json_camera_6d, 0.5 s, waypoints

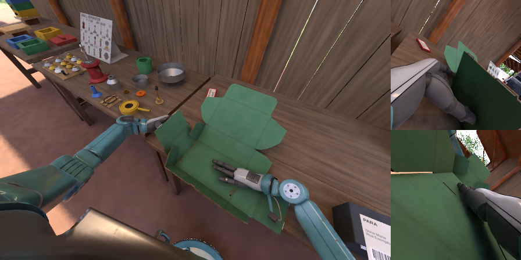R 146 207 612, -29 41 86, -77 -63 4, 30, tips 55 104 75, 27 143 97, 4 153 102. L -69 7 623, 81 51 -27, -57 63 -52, 70, tips 15 12 123, 16 -103 124, 6 -44 75. Base. Head 20 50. Camera 1333, 0 -64 -76
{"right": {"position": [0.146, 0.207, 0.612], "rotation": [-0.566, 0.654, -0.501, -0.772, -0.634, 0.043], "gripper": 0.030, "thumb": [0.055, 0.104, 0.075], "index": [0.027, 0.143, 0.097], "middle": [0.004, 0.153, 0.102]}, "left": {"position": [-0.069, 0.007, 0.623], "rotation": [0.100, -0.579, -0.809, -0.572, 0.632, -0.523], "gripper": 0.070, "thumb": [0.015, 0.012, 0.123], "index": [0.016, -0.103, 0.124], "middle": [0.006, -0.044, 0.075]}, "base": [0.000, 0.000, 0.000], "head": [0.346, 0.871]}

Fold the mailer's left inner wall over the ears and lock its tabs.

{"right": {"position": [0.151, 0.221, 0.622], "rotation": [-0.563, 0.651, -0.509, -0.793, -0.599, 0.112], "gripper": 0.015, "thumb": [0.056, 0.103, 0.075], "index": [0.025, 0.131, 0.108], "middle": [0.006, 0.133, 0.119]}, "left": {"position": [-0.017, -0.003, 0.660], "rotation": [0.342, -0.642, -0.686, -0.531, 0.471, -0.705], "gripper": 0.071, "thumb": [0.015, 0.012, 0.123], "index": [0.016, -0.106, 0.124], "middle": [0.006, -0.044, 0.075]}, "base": [0.000, 0.000, 0.000], "head": [0.346, 0.871]}
